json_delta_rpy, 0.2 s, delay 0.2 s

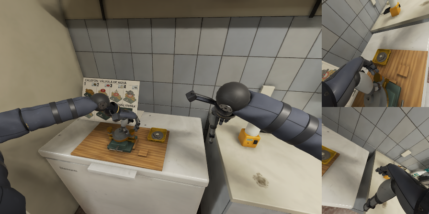R 560 5 222, 0 0 -100, 100 0 0, 96, tips 15 -12 123, 21 106 124, 4 106 125, -13 107 122, -28 104 102. L 523 372 119, 0 0 -100, -90 44 0, 29, tips 15 -25 124, 23 -69 126, 6 -69 126, -10 -41 63, -22 -40 56. Base. Camera 132 36 556, 78 35 -52, 40 -92 0

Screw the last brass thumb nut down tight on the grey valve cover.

{"left": {"position": {"x": 0.3, "y": 0.5, "z": -0.2}, "rotation": {"roll": -0.5, "pitch": -0.1, "yaw": 18.6}, "little": {"little_x": 0.5, "little_y": 0.4, "little_z": 0.9}}}
